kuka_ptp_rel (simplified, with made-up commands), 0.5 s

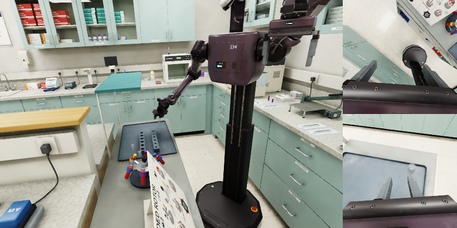R joints -47 35 12 99 17 -73 105, 158 -598 95, -21 -66 -72, -95 31 -1, 36. L joints -8 144 20 100 -84 54 117, 421 353 608, 0 0 -100, 0 -100 0, 110. Torso joints 942. Base. Camera 1098 518 684, -66 -66 -36, -70 72 -5

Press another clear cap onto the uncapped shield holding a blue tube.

R: PTP_REL {A1 1.79, A2 -4.01, A3 5.62, A4 -10.02, A5 -4.34, A6 4.77, A7 1.74}
L: PTP_REL {A1 -0.08, A2 -0.03, A3 -0.03, A4 -0.04, A5 0.06, A6 -0.04, A7 0.00}
